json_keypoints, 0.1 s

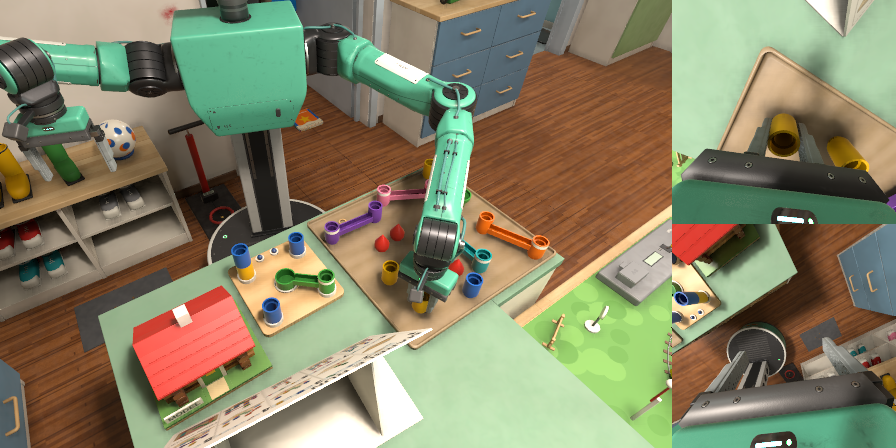R 451 -352 1071, 0 0 -100, 0 -100 0, 110. L 736 294 793, -1 0 -100, -77 -64 1, 37. Base. Camera 1192 1 1561, -68 15 -71, 23 97 -1
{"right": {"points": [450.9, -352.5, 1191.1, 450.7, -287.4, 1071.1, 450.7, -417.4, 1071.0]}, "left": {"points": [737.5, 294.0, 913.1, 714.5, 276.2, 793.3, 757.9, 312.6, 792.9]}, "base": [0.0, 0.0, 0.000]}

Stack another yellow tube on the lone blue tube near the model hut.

{"right": {"points": [451.0, -352.0, 1191.1, 450.9, -287.0, 1071.1, 450.9, -417.0, 1071.1]}, "left": {"points": [737.5, 294.3, 921.1, 719.0, 280.0, 801.2, 754.2, 309.6, 801.0]}}
